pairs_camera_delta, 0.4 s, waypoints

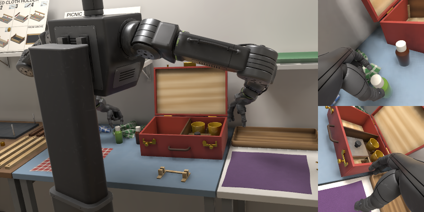R 306 60 1374, 8 95 29, -41 -24 88, 66, tips 13 0 104, 20 79 105, 5 78 106, -8 34 55, -18 33 50. L -205 90 1717, 27 96 11, -68 27 -68, 29, tips 13 -11 105, 12 -68 105, 5 -36 62, -8 -34 55, -18 -33 50. Base. Camera 1468, -8 -95 -29

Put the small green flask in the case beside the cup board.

R: position x=+0 y=+0 z=+0 grip=-1 thumb thumb_x=+0 thumb_y=+0 thumb_z=+0 index index_x=+0 index_y=+1 index_z=+0 middle middle_x=+0 middle_y=+1 middle_z=+0 ring ring_x=+0 ring_y=+0 ring_z=-1 little little_x=+0 little_y=+0 little_z=+0 | L: position x=+1 y=+14 z=+4 rotation rx=+0.1 ry=-0.1 rz=+0.1 grip=-1 thumb thumb_x=+0 thumb_y=+0 thumb_z=+0 index index_x=+1 index_y=+0 index_z=+0 middle middle_x=+1 middle_y=+0 middle_z=+0 little little_x=+0 little_y=+0 little_z=+0 | base forward=+0 left=+0 turn_left=+0.0
